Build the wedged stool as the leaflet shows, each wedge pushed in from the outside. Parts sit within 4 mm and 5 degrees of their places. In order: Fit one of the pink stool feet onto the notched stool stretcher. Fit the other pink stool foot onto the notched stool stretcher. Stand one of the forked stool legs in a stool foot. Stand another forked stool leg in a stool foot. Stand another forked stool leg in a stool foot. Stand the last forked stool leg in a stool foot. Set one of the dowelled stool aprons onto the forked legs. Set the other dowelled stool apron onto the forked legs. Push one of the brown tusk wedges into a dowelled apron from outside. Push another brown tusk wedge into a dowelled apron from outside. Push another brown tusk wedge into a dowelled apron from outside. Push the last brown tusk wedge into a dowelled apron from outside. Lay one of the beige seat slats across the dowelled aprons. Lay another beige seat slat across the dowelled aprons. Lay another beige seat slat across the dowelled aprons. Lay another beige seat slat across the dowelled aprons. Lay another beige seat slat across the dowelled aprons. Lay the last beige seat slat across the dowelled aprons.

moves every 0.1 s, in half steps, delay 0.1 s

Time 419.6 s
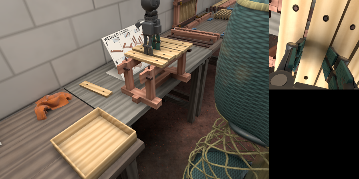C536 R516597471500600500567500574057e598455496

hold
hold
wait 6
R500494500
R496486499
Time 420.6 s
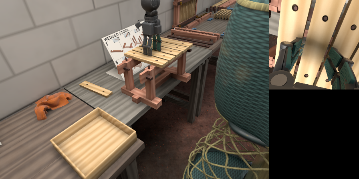C536 R516596471500600500567500574066e598455496

R482474499
R462466503
R432468507500498500500e474516512
R402474510500496500510e449528514
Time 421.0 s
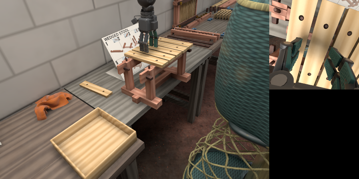C536 R508590472500600500567500574066e597456497

R383480513500496500500e430536509
R379486512500496500500e423540503
R380490510500496500500e419544500
R382496511e418548497
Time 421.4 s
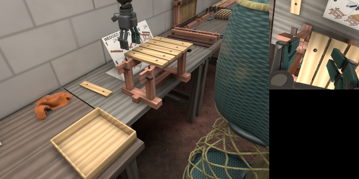C536 R479586474501600500564500577076e580465498

R385510513501496502500e419554495
R392528511e419558493
R407552509501498502500
R419574508499498502500
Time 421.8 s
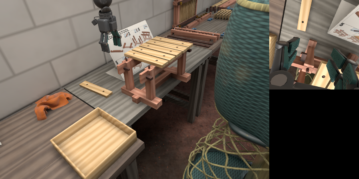C536 R459592476501600500563500578076e562478496

R430592507
R434604508501498502500e426580497
R437606504e428584498
R441606505501498502500
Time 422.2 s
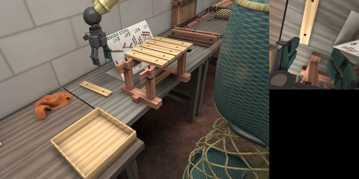C536 R443613477501600500562500579076e545496496

R441608505
R439608505499498502500
R443600504e446598492
R451588506501498502500e456588493
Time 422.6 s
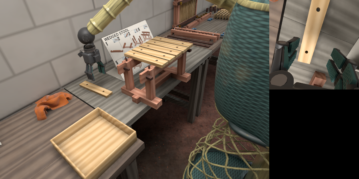C536 R430635478501600499561500579076e532517494

R466564504
R481538501
R492516500
hold
